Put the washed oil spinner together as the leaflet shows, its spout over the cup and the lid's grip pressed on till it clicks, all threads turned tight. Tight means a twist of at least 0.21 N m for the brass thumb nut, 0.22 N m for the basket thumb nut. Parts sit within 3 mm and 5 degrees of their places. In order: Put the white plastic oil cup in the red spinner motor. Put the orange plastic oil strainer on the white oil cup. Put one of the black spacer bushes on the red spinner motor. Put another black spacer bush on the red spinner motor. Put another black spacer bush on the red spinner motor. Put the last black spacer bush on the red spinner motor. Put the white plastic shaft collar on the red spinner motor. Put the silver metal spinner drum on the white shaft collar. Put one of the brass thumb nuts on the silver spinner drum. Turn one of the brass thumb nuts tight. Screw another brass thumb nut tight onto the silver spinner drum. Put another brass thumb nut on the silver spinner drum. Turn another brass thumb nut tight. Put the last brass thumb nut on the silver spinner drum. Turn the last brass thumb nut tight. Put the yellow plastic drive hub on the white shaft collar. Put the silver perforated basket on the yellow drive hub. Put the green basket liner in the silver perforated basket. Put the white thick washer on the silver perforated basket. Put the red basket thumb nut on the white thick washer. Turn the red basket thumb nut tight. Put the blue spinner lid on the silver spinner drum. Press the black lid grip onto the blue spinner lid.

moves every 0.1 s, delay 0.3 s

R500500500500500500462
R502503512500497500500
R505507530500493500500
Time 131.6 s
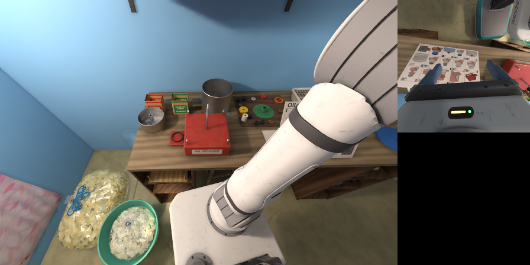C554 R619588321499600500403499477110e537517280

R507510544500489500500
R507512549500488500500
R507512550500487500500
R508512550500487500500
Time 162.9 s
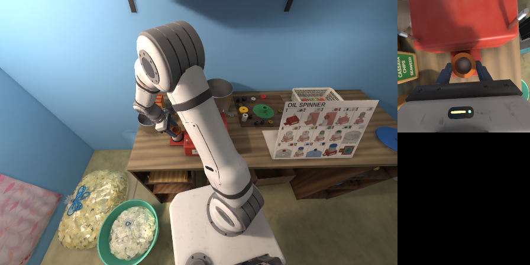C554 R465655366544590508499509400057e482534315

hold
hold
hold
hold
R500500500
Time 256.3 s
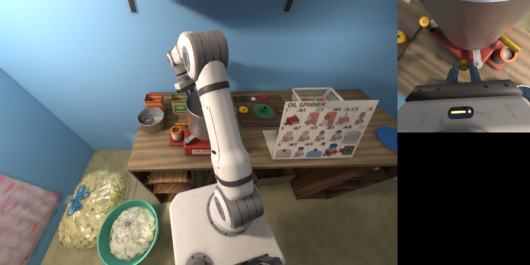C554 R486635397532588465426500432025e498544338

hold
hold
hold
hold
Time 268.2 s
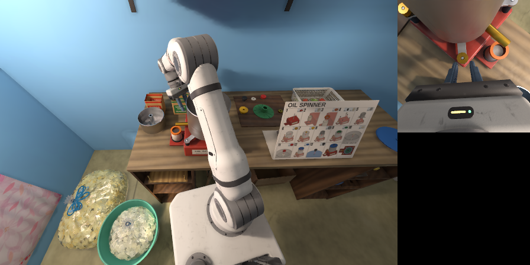C554 R478641392533588465428499430029e492545337

R493500508
R490500508
hold
hold
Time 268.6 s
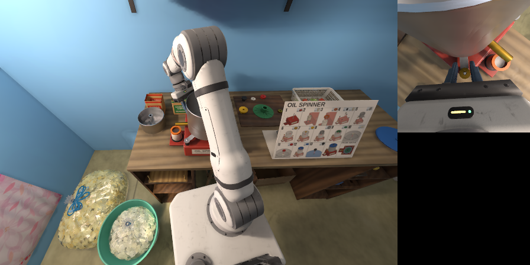C554 R484641388533588465428499431029e495541335

hold
hold
R500500500500500500487
hold
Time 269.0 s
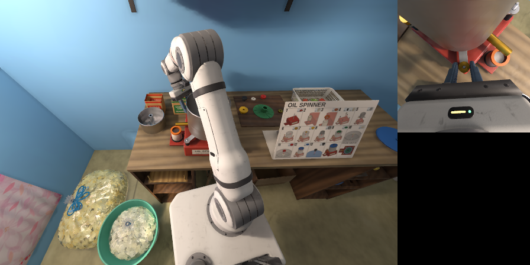C554 R482641390533588465428499431028e494543336

hold
R500500500
hold
hold
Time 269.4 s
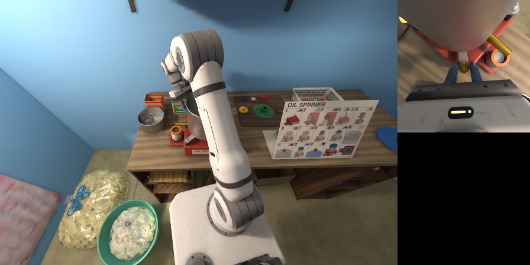C554 R482641389533588465428499431027e494543336

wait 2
R500500500500506500500
R500500500500513500500
R500500499500515500500
R500500499500515500500
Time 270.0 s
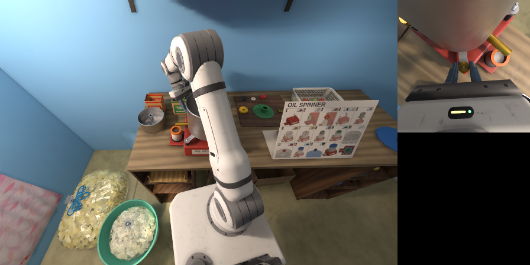C554 R482641390532588465427499431026e494543336

R499500499500517500500
R499500500500516500500
R500500500501511500500
R500500500
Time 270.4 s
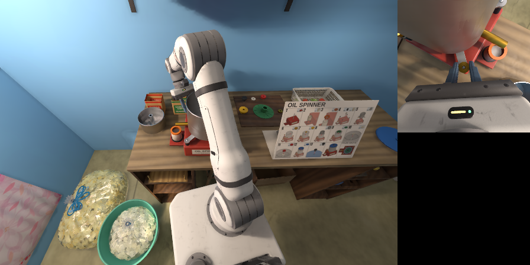C554 R482641389524588458415499448025e496544337

hold
R500500500500502500500
R500500500500502500518
hold
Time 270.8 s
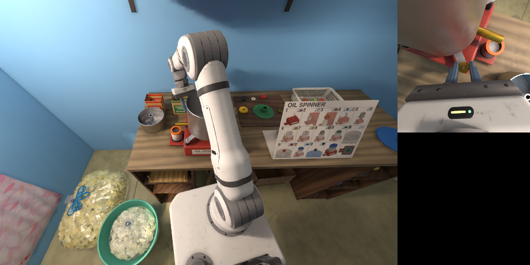C554 R481641389520588456409499458025e497544338

hold
hold
hold
hold
R501497501
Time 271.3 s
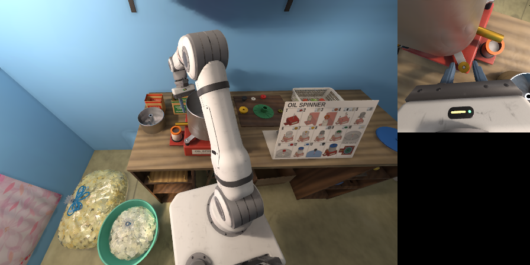C554 R481641389519588456409499459043e498544338

R504484507499499500500
R510471513499498499500
R527478518499496499500
R544493520498494499500
R552505521497494498500
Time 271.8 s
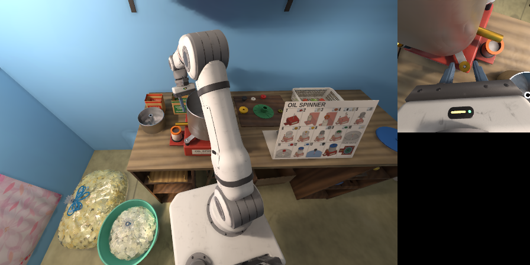C554 R482638391519588456409499459043e498544338

R553508520497494498500
R552509520497493498500
R553509520497493498500
R553509520498493498500
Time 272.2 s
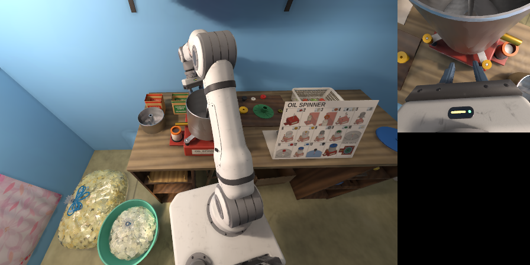C554 R498633399524586455412499452043e504545342

R553509519498493497500
R553509516498493497500
R553509515498493498500
R554508514498493498500
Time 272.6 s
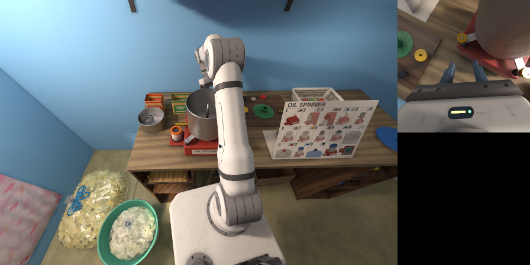C554 R521637407530584454417499444043e513551349

R555509512498493497500
R555509510498493497500
R555509508498493497500
R556509506498493497500
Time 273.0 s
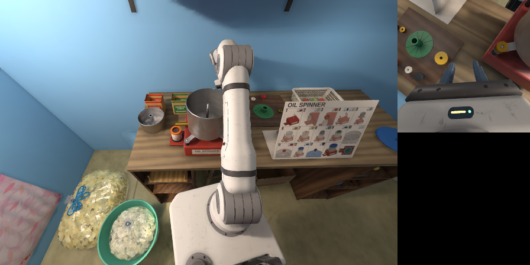C554 R544641414537581455423499436043e522558354

R556509505498493497500
R556509503498493497500
R556508502499493497500
R556509501499493497500
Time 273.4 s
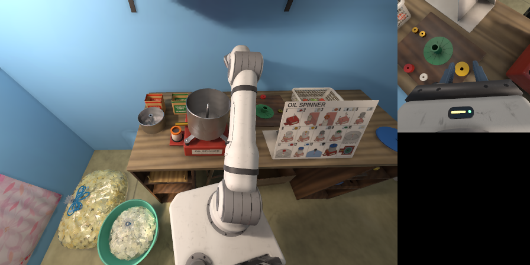C554 R569645417544578456430499428043e532564357

R556508500499493497500
R556509500498493497500
R556508500498493497500
R556510500498493497500
